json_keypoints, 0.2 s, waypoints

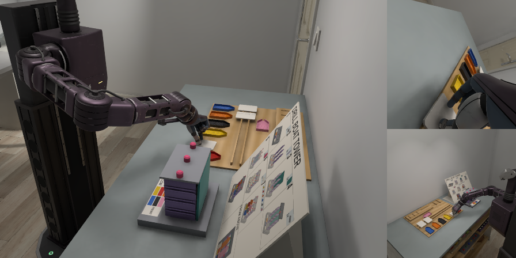R 475 132 844, 33 13 -94, -34 94 1, 11, tips 11 22 104, 13 55 105, 6 36 62, -8 34 56, -18 33 50. Base. Camera 996 -730 1419, -47 74 -47, 84 54 1
{"arm": {"points": [435.5, 116.6, 956.1, 479.9, 117.2, 843.5, 469.6, 146.2, 843.8], "thumb": [11.3, 22.4, 103.9], "index": [12.5, 55.1, 104.8], "middle": [5.6, 36.4, 62.5], "ring": [-8.5, 33.6, 56.0], "little": [-18.3, 33.0, 50.4]}, "base": [0.0, 0.0, 0.000]}

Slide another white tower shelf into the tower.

{"arm": {"points": [434.1, 118.0, 958.1, 479.0, 115.8, 845.5, 467.8, 147.4, 845.4], "thumb": [15.5, 21.6, 104.2], "index": [12.6, 60.0, 105.8], "middle": [5.5, 36.4, 62.6], "ring": [-8.5, 33.6, 56.1], "little": [-18.0, 33.1, 49.5]}, "base": [-0.1, 0.1, 0.000]}
